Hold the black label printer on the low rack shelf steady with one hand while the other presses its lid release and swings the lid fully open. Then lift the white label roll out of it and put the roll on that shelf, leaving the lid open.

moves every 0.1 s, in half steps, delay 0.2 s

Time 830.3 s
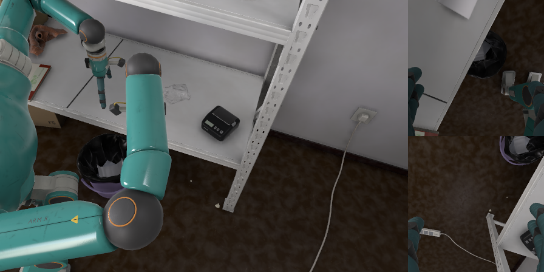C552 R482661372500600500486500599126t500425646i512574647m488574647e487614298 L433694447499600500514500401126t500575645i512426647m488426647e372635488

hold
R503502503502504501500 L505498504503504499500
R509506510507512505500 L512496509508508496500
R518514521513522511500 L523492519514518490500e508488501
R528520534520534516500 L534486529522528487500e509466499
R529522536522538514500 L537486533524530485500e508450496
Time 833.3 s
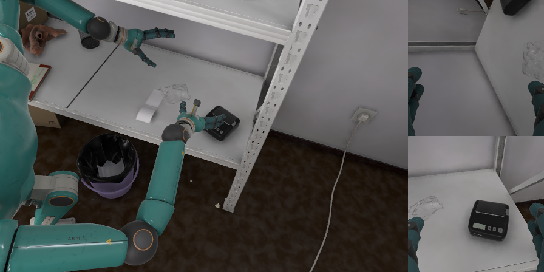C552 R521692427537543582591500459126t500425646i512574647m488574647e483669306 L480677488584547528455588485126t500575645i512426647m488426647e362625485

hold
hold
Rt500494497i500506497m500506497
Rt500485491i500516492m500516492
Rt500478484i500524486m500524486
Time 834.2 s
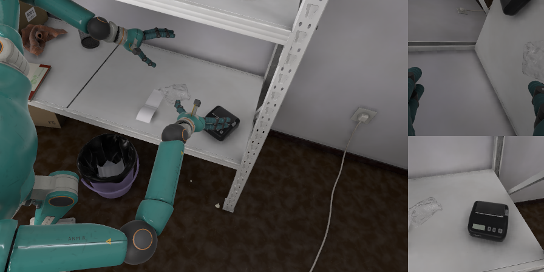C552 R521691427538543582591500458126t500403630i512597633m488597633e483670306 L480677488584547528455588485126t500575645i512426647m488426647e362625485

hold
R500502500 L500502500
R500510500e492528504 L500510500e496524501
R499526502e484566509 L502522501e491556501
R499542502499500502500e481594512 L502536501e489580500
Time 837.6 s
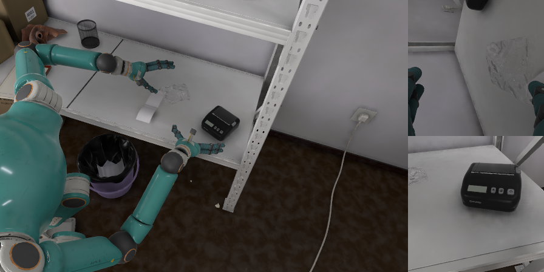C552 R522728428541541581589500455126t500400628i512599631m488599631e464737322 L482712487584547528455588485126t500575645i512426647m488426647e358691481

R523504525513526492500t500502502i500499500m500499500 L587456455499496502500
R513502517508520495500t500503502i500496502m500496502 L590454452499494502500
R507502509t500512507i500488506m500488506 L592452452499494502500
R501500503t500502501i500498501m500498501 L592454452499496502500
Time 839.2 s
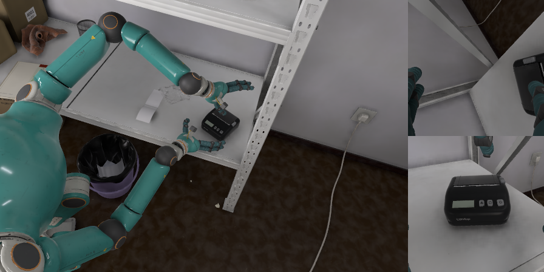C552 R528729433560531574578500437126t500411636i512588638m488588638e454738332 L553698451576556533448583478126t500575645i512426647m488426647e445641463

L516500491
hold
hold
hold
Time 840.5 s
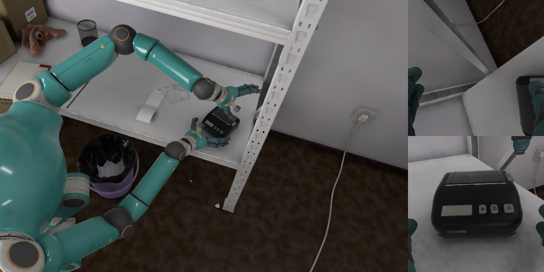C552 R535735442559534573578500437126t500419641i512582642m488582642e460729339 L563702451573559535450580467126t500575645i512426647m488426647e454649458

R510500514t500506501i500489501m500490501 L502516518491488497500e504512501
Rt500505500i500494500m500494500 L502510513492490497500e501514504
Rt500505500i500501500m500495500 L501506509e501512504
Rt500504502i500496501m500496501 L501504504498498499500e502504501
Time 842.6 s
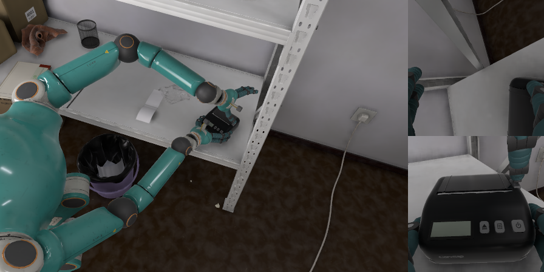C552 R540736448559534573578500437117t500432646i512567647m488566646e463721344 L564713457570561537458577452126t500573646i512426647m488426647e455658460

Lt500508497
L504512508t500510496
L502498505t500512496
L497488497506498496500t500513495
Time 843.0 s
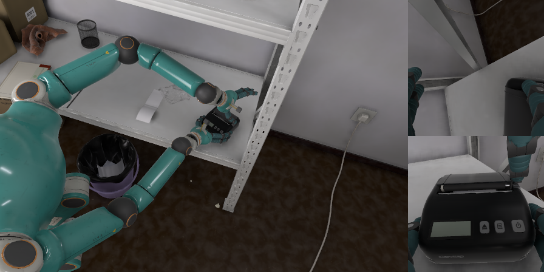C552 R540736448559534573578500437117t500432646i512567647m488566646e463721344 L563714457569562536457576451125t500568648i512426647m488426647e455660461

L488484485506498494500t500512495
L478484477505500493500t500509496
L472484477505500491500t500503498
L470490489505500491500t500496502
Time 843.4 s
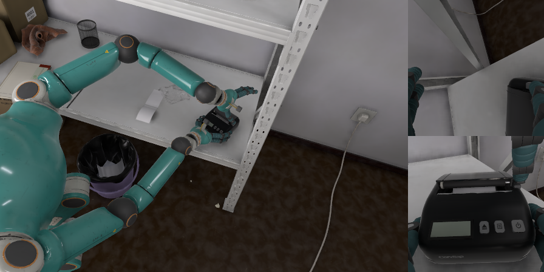C552 R540736448559534573578500437117t500432646i512567647m488566646e463722344 L563712456570561538459577452126t500576645i512426647m488426647e455659461

L469496504505500491500t500494503
L473498511505500493500t500494502
L480498510t500497501
L490500505501500498500
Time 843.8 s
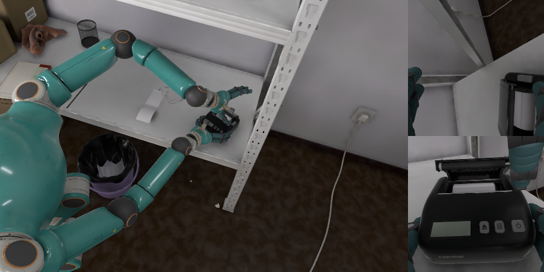C552 R540736448559534573578500437117t500432646i512567647m488566646e463722344 L556709453574555540464582455126t500578644i512426647m488426647e451657465

L497500503
hold
hold
L502502507
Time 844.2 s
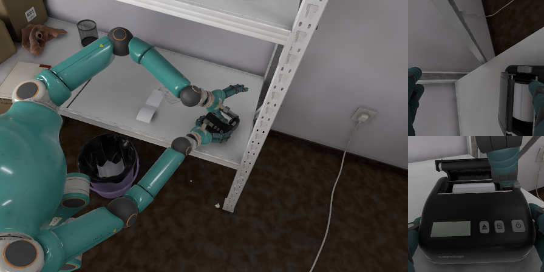C552 R540736448559534573578500437117t500432646i512567647m488566646e463722344 L554709455575553541466583456126t500575645i512426647m488426647e448657467

L503506516
L506510525
L509508529
L514502533
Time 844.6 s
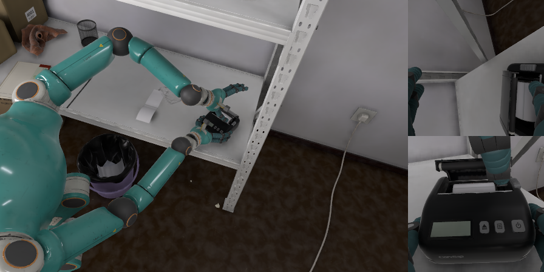C552 R540736448559534573578500437117t500432646i512567647m488566646e463722344 L554709457575553541466583456126t500575645i512426647m488426647e448657468

L516494531501500498500
L518484528501500496500
L519478524503500497500
L519480524501500496500
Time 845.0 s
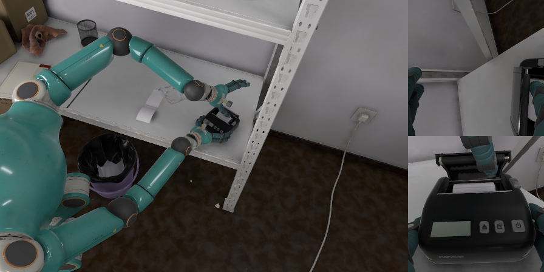C552 R540736448559534573578500437117t500432646i512567647m488566646e463722344 L557710463575552541466583456126t500576645i512426647m488426647e448658468

L520484526501500496500
L521490529
L522496523499500502500
L515504505495500509500
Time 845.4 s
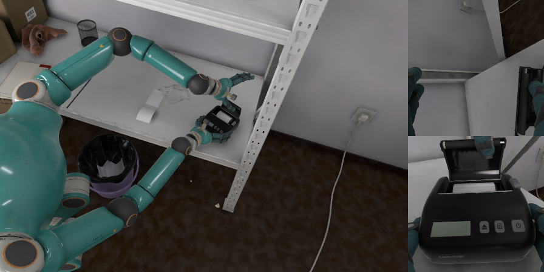C552 R540736448559534573578500437117t500432646i512567647m488566646e463721344 L561705469576549542468585457126t500576645i512426647m488426647e448658468

L507510486493500514500
L500514470491500518500
L498520465489500519500e517502483
L499526472489500517500e516510485
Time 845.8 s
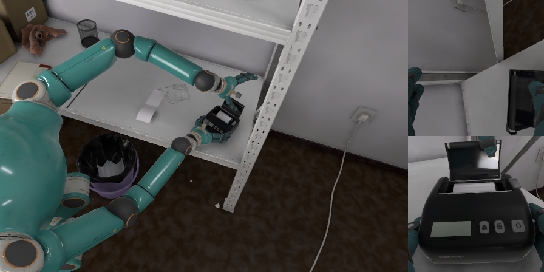C552 R540736448559534573578500437117t500432646i512567647m488566646e463722344 L564707469572557540462580454126t500576645i512426647m488426647e451658465

L503532486493500514500
L505532493497500509500
L504528495498500506500
L503526499499500504500e505520498
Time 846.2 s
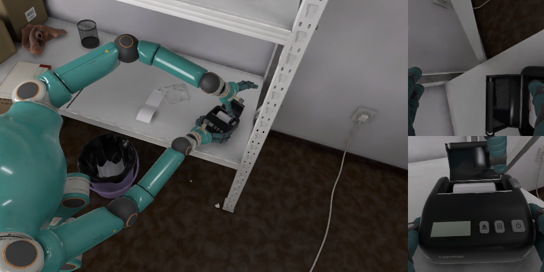C552 R540736448559534573578500437117t500432646i512567647m488566646e463722344 L564713464565567536453572449126t500576645i512426647m488426647e454659461

L502522501e501522503
L500522500e500526506
L500520500e499526508
Rt500531504m500469503 L500518500e499528508
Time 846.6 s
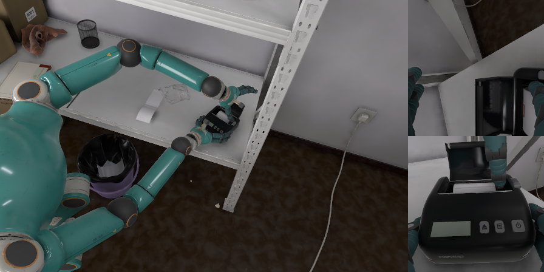C552 R540736448559534573578500437117t500432646i512567647m488566646e463722344 L564718464563569535451571448126t500576645i512426647m488426647e456663460

Re498500499 L499518502500500500500e498528506
Le499522504
hold
Lt500503499
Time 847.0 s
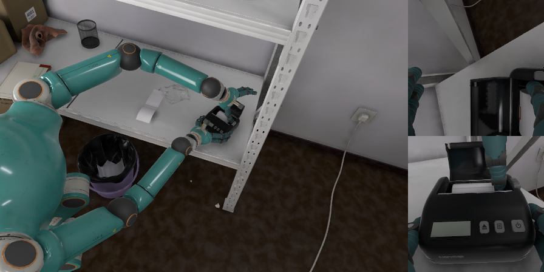C552 R540736448559534573578500437117t500432646i512567647m488566646e463721344 L564719463563570534451570448126t500573646i512426647m488426647e456668462

Lt500504499
hold
L500514506t500505498
L497514508
L491514512t500506497
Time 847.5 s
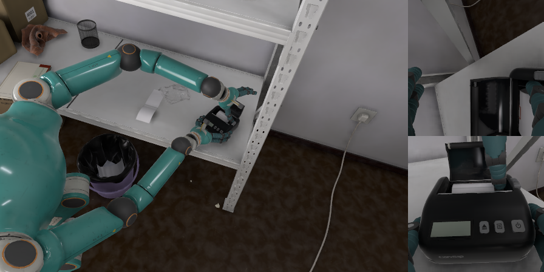C552 R540736448559534573578500437117t500432646i512567647m488566646e463721344 L564719463563570534451569447126t500573647i512426647m488426647e456669462

L486512514
L486510516t500507497
L488508515
L490506511t500508497
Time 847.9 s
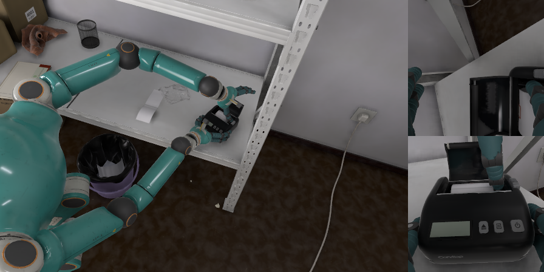C552 R539736448559534574578500438117t500431646i512566647m488565647e463721344 L562719465564570533452570447126t500573646i512426647m488426647e454668463

Rt500533504i500474502m500471502 L492504510
L492500510t500508497
L490494509
Ri500476502m500473502 L488490509t500506497
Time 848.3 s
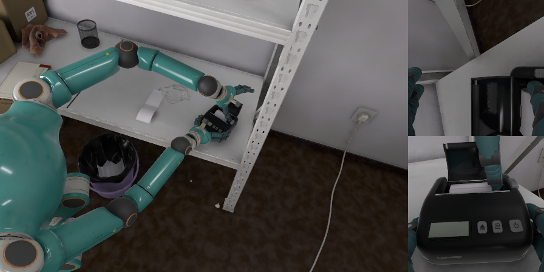C552 R539736449558534574579500438117t500430645i512565647m488564647e463721344 L562719466564569534453570447126t500575646i512426647m488426647e453668465

L488488509
L490488511
L490488511
L488490510t500504497
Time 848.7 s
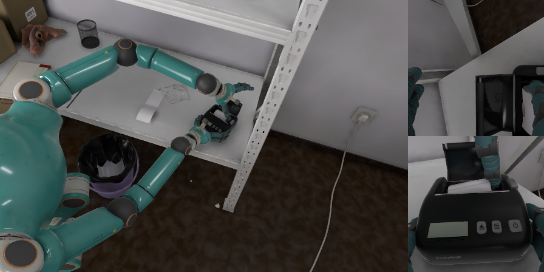C552 R539736449558534574579500438117t500429645i512564647m488564647e463721344 L561717466564568534453571447126t500576645i512426647m488426647e452667466

L488490510
L488488510t500504498
L488486510t500504498
L486484510
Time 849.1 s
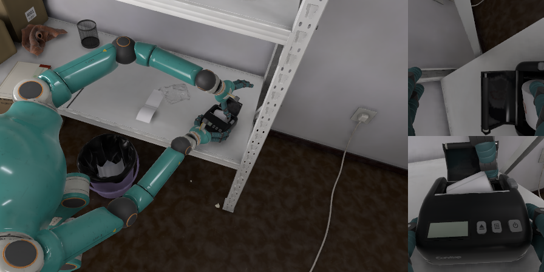C552 R539736449558534574579500438117t500429645i512564647m488564647e463721344 L559713467564569534453571447126t500576644i512426647m488426647e451665467

L485484512t500503499
L484484514
L484486514
L482488515
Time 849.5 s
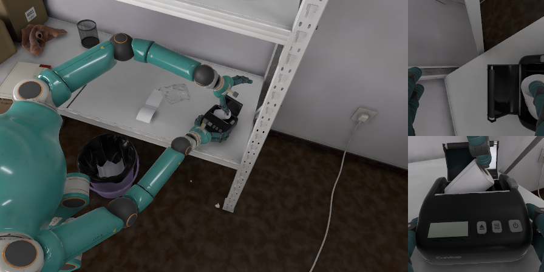C552 R539736448558534574579500438117t500429645i512564647m488564647e463721344 L557709468564569534453570447126t500575645i512426647m488426647e449663468

L479490516
L479492516
L479496516
L482498515
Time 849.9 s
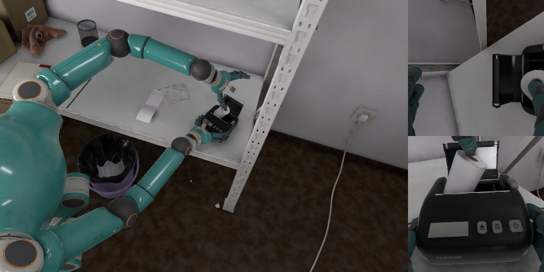C552 R539736448559534574578500438117t500430645i512565647m488564647e463721344 L554705470564569534452570447126t500575645i512426647m488426647e446662471

L484498515
L490500511
L493502508
L494502506
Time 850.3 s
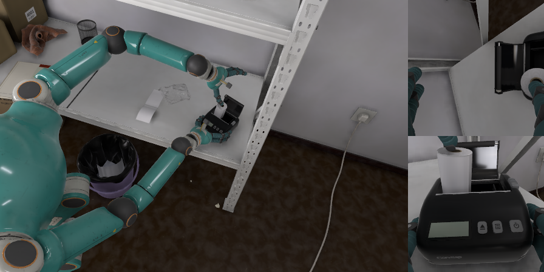C552 R540736448559534573578500437117t500430645i512565647m488564647e463721344 L551703473564569534452570448126t500576645i512426647m488426647e442661473

hold
L499504502
Lt500502499
hold
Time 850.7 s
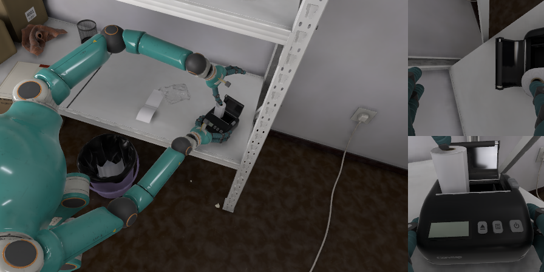C552 R540736448559534573578500437117t500430645i512565647m488565647e463721344 L550703474563569534452570448126t500576645i512426647m488426647e441660474

Lt500502500
Rt500526505i500482503m500480503 Lt500501500
Rt500509502i500494501m500493501
Rt500499500i500501500m500501500
Rt500498500i500502500m500502500
Rt500496500i500502500m500502500
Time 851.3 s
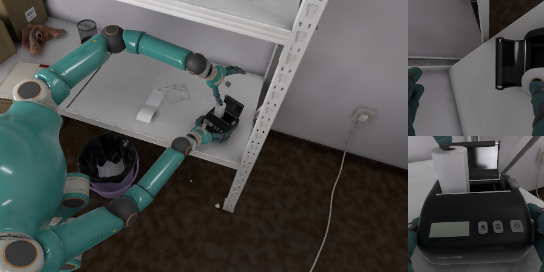C552 R540736448559534573578500437119t500430645i512566646m488566646e463721344 L550703474563569534452570448126t500576645i512426647m488426647e441660474

Rt500496501i500503501m500503501 Lt500501499
Rt500491497i500511498m500511498
Rt500491496
Rt500494497i500507498
Rt500499500
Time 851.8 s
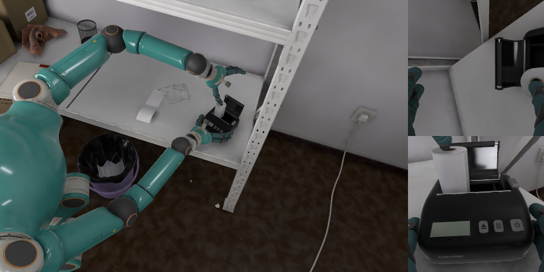C552 R540736448559534573578500437126t500422644i512575646m488574646e463721344 L550703474563569534452570448126t500575645i512426647m488426647e441660474

Rt500502501m500501499 Lt500501500
hold
Rt500502501
hold
hold
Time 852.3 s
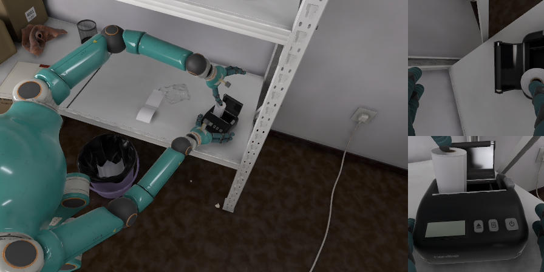C552 R540736448559534573578500437126t500419642i512579645m488579644e463721344 L550703474563569535452570448126t500575645i512426647m488426647e441660474

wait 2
R500498500
R500494500t500501500
R499476497
R497458497501498498500
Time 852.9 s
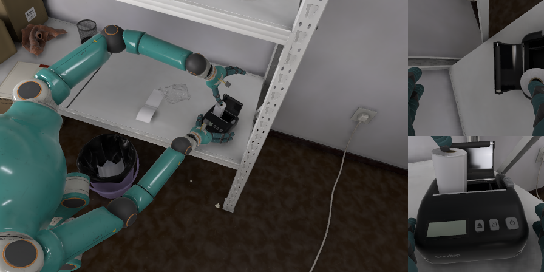C552 R540736448559534573578500437126t500420643i512579645m488579644e463721344 L550703474563569535452570448126t500575646i512426647m488426647e441660474

R498450495
R497452497503498499500t500504502i500492502m500496502e512498491
R497462501505498498500t500512503i500484502m500488503 Lt500501499
R499476504i500486502
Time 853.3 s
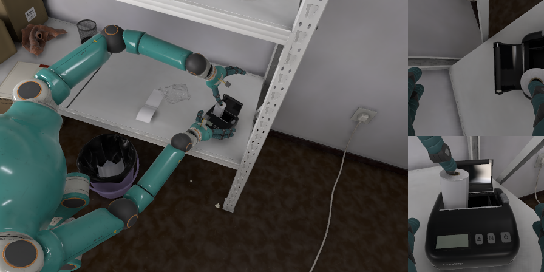C552 R539727447559533574578500438126t500421643i512579645m488579644e463722343 L550703474563569535451570448126t500575646i512426647m488426647e441660474

R498486510t500509501i500488500m500490501
R496494516i500489500m500487500
R496498518t500507500i500489500m500488500
R496500518t500508500i500488500m500488500
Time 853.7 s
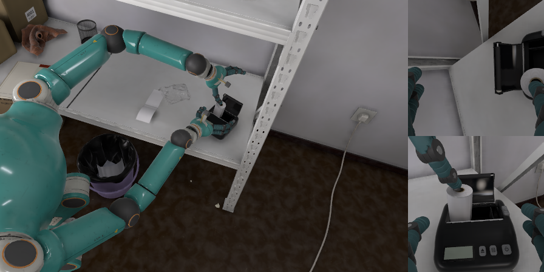C552 R539722448558531575579500438114t500433646i512562647m488566647e465720343 L550703474563569535451570448126t500575645i512426647m488426647e441660474

R498500516t500508500i500488500m500488500
R498500516t500508499i500489500m500488500
R498500516t500508499i500495500m500489500 Lt500501500
R499502515t500508500i500496500m500495500
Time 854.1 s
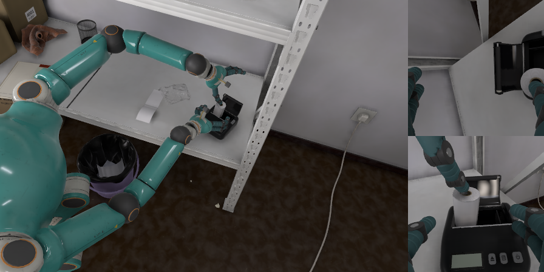C552 R538722452558531575579500439094t500440646i512550647m488553647e464717346 L550703474563569535451570448126t500575645i512426647m488426647e441660474

R499500515t500509500m500496500
R499502515t500510500
R501500515t500501500i500497500m500496500
R503502514t500500499i500497500
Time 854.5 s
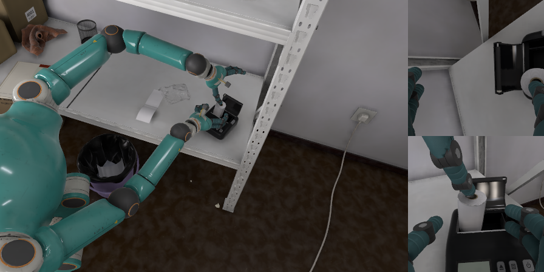C552 R538722455558531575579500439075t500451646i512543647m488544647e464714349 L550703474563569535451570448126t500575645i512426647m488426647e441660474

R509502516t500507500i500489500m500489500
R513502517t500511500i500488500m500488500
R514502520t500512500i500488500m500488500 Lt500500501
R515504518t500512500i500488500m500488500 Lt500500501
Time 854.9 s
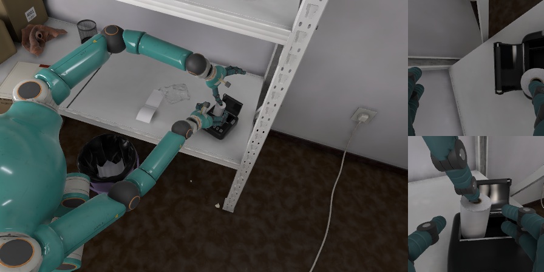C552 R539723459558531575579500438064t500456645i512537647m488537647e464709351 L550703474563569535451570448126t500575645i512426647m488426647e441660474

R510502512t500512500i500495500m500495500 Lt500501500
Rt500511500i500494500m500495500 Lt500500499
Rt500502499i500496499e498472512
Rt500507498i500490498m500493499
